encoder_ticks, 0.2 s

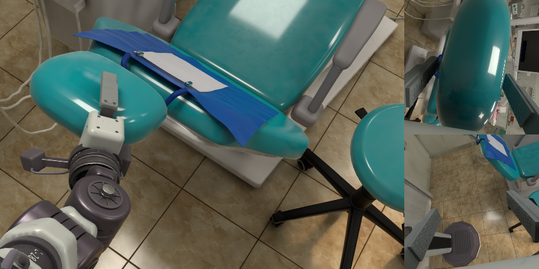R joints 102 42 -65 110 -65 34 -91, 450 -23 1344, -6 77 -64, 100 5 -4, 104. L joints 14 114 -79 109 28 -33 -172, 356 731 1113, 68 57 -46, 57 0 82, 101. Torso joints 849. Camera 109 441 1772, 41 19 -89, 55 -83 8
3206,2528,1313,3300,1313,2440,1018,104,2203,3347,1150,3284,2362,1675,86,101,849

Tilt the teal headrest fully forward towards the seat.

3206,2528,1314,3300,1313,2440,1019,104,2203,3347,1149,3284,2362,1676,86,61,849
